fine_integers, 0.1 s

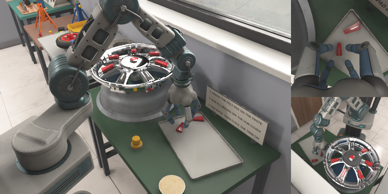R 536 -175 58, 0 0 -100, -58 -81 0, 58, tips 0 -38 158, 38 0 158, 0 38 158, -38 0 158. Base. Camera -168 -602 747, 62 53 -58, 61 -79 -7
53556,-17454,5796,29896,-9610,-23,5754,0,-3811,15766,3793,0,15774,0,3843,15783,-3825,0,15750,0,0,0

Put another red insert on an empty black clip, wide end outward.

53659,-17439,4187,29890,-9613,-18,5733,0,-3792,15761,3864,0,15746,0,3850,15774,-3839,0,15768,5,0,-3
